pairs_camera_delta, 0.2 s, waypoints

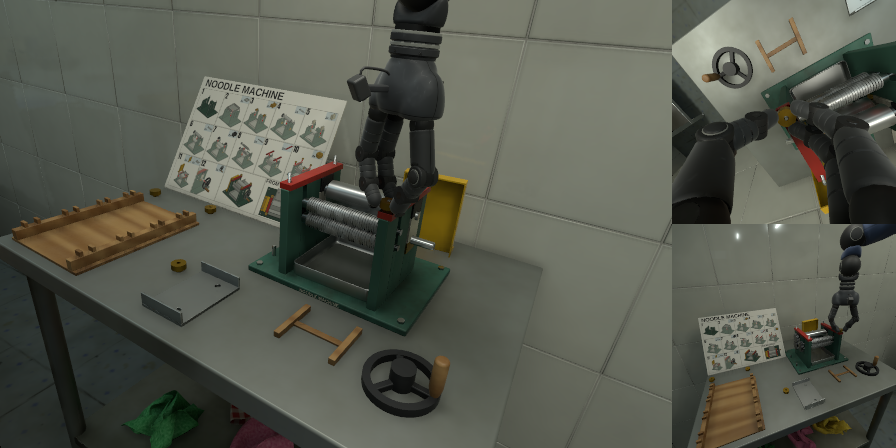R 76 -38 566, -9 91 41, -46 -40 79, 13, tips 0 -19 176, 15 17 178, -15 17 178. Camera 1193, 8 -91 -42

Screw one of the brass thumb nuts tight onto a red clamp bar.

position x=+0 y=-1 z=+0 rotation rx=-1.2 ry=+12.6 rz=+5.8 grip=-13 thumb thumb_x=+0 thumb_y=+16 thumb_z=-8 index index_x=+0 index_y=-12 index_z=-5 middle middle_x=+0 middle_y=-13 middle_z=-5
